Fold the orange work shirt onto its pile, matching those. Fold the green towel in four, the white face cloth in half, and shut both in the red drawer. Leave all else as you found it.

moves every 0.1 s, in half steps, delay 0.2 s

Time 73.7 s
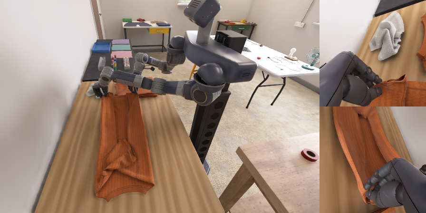C539 R465650476498600506454505411000t514542624i525552626m503550626r487547621l472549610e523635545 L412650464498600506580505440000t516467625i525453625m504451626r488453622l472451609e508615435

R501466502503500500500e473470514 L501466502503502500500
R503476500 L503476500
R503484500 L503484498
L503492498
hold
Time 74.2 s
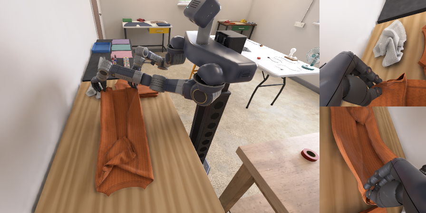C539 R465640476498600508454506411000t514542624i525552626m503550626r487547621l472549610e515627549 L412641465498600509579506440000t516467625i525453625m504451626r488453622l472451609e506610436

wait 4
R503498498
hold
R503490500503500500500 L502490499
R502480503 L500478500503500500500
R502464503506500501500 L500462503506498501500e495478503
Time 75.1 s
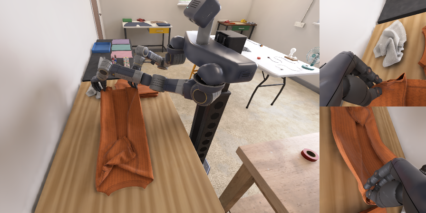C539 R466640476498600508454506411000t514542624i525552626m503550626r487547621l472549610e515627549 L412640465498600508579506439000t516467625i525453625m504451626r488453622l472451609e506610436

R503448505506500501500 L498446504507498503500e495468506
R505438507508500501500 L497438507507500503500
R506438508508500501500 L497438507507500503500
R504440509508500501500 L496438505508500501500
R503440508508500501500 L498438504508500501500
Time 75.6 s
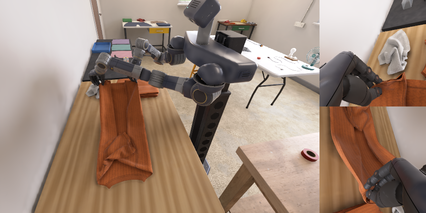C539 R466626479496599515454512412000t514542624i525552626m503550626r487547621l472549610e506615552 L410626467497599514580511441000t516467625i525453625m504451626r488453622l472451609e504602437

R505438507508500501500e477434509 L498438504508500501500
R505440507507500503500e496416515 L496438505510500503500
R505446507506500501500e503426515 L498444504507500503500
R505456507506500501500 L501456504504500502500m501509495
R503468505m502491496 L500468503504500502500
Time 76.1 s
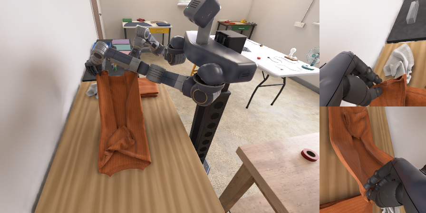C539 R466610481495598521454517413000t515542624i525552626m503550626r487547621l472549610e502596555 L409610469495598521579517442000t516467625i525453625m504451626r488453622l472451609e502594436

R501480502503500500500 L500478500
R501488502 L502488499503500500500
hold
R503498498
hold
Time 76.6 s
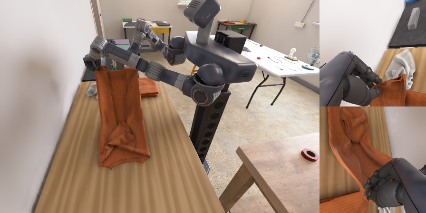C539 R466605483494597523454518413000t515542624i525552626m505551626r487547621l472549610e501591555 L408605470495597524579519442000t516467625i525453625m504451626r488453622l472451609e501591435

hold
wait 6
Le488514486
Le482526478
Le480530472
L503498498e477528467
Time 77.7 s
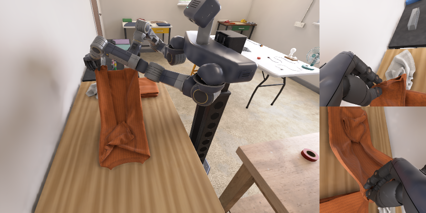C539 R466605483494597524454518413000t515542624i525552626m505551626r487547621l472549610e500591555 L408605470494597524579519442000t516467625i525453625m504451626r488453622l472451609e499594433

Le479524466
Le479520466
Le480514468
Le481512467
Le480510465
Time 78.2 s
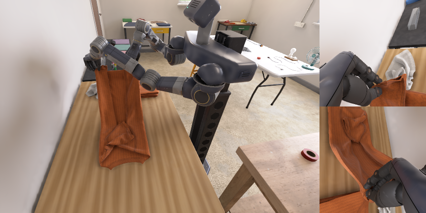C539 R466605482494597524454518413000t515542624i525552626m505551626r487547621l472549610e500591555 L408605470495597523579518442000t516467625i525453625m504451626r488453622l472451609e494601424

Le481508462
Le481504462
Le481500459
Le482498461
Le482494461
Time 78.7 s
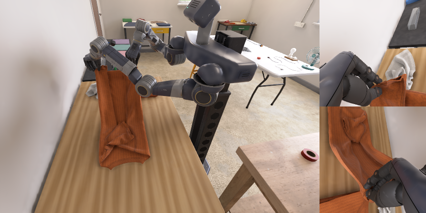C539 R466605482494597524454518413000t515542624i525552626m505551626r487547621l472549610e500591555 L408606470495597523579518442000t516467625i525453625m504451626r488453622l472451609e489603414

Le485492464
R503498498 Le487490465
R506498488 L506498488
R507500475 L509498474503502500500
R511500456503500500500 L513500456506502501500
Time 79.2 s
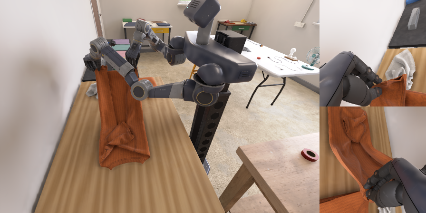C539 R466605482494597524454518413000t515542624i525552626m505551626r487547621l472549610e500591555 L408605469495597523579518442000t516467625i525453625m504451626r488453622l472451609e486602406

R513500442 L515500438506500501500
R516502435503500500500e457456469 L518502431506500501500
R517504434503500500500 L517502434506500501500e504536458
R517504437503500500500e447468456 L518504436506500501500e506534457
R518504439503500500500e436488444 L518506436506500501500
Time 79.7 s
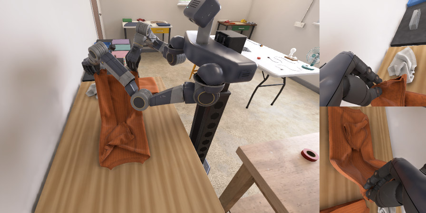C539 R469606467494596526454521414000t515542624i525552626m505551626r487547621l472549610e489581548 L412606454493596529579522443000t516467625i525453625m504451626r488453622l472451609e487613395

R517510437503500500500e435498438 L517510437506500501500
R517516437503500500500e441496434 L517516437506500501500
R518520439504500502500 L517520437506500501500
R517522441 L516524440507502503500
R517526441501500502500 L517526441507502500500
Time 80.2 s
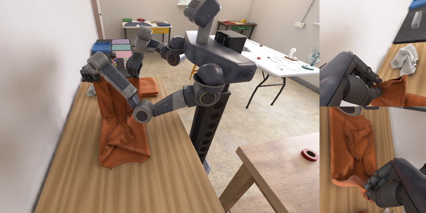C539 R473610450494595529454523415000t515542624i525552626m505551626r487547621l472549610e473577531 L415610437492594534579527445000t516467625i525453625m504451626r488453622l472451609e490624385

R516526442501500502500 L517528441506500501500
R515528441503500500500 L515528441506500501500
R516528442503500500500 L515528441506500501500
R516528442e480488433 L515528441506500501500
R516528442501500502500e482494429 L516528442506500501500
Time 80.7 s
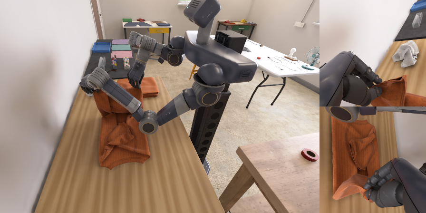C539 R476618435493594532453525415000t515542624i525552626m505551626r487547621l472549610e464573513 L419618421491591539578531446000t516467625i525453625m504451626r488453622l472451609e497633378

R517528444503500500500e480512426 L517528444506500501500
R517530444503500500500 L516530442506500501500
R515532445 L514532444506500501500
R515532445501500502500 L515532445506500501500
R515532445501500502500 L515532448
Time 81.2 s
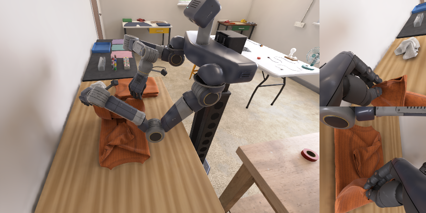C539 R480626419493594534453527416000t515542624i525552626m505551626r487547621l472549610e460575493 L423626406490589544578535448000t516467625i525453625m504451626r488453622l472451609e504641373

R514532446501500502500 L515532448504500502500
R515534448503500500500 L514534446506500501500
R515534448e506512439 L514536446506500501500
R514536451501498502500e508510445 L515536448506500501500
R514538451501500502500 L514538451
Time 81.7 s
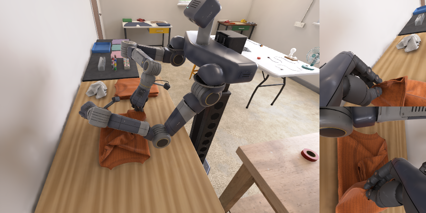C539 R483636404492593537453529417000t515542624i525552626m505551626r487547621l472549610e460578475 L426635391489587549578538450000t516467625i525453625m504451626r488453622l472451609e510646369

R514538451 L514538451503500500500
R513540452501500502500 L513540452504500502500
R514540454 L513540452504500502500
R512540455500500500500 L512540455503500500500
R511536463500500500500 L510536461503500500500
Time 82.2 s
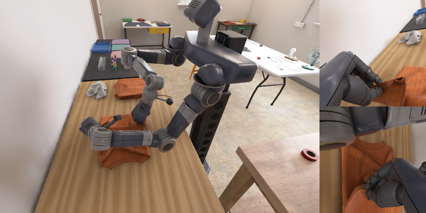C539 R487647391491592539453530417000t515542624i525552626m505551627r487547621l472549610e463584460 L429647377488584552577541451000t516467625i525453625m504451626r488453622l472451609e515648366

R509528471501500502500e514512468 L509528471503500500500
R506520481e511504478 L508520480
R505512489500500500500 L506512488500500500500
R504506495 L502506496
hold
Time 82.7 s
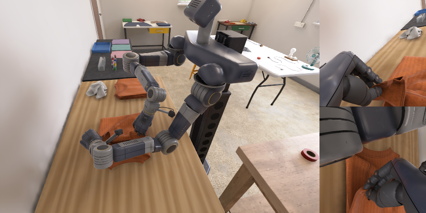C539 R488654383491591540453531418000t515542624i525552626m505551627r487547621l472549610e466587453 L431654369488583554577542452000t516467625i525453625m504451626r488453622l472451609e517649364

L501498502500500500500
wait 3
R501498504 L501498504
hold
R501498504 L502498506
hold
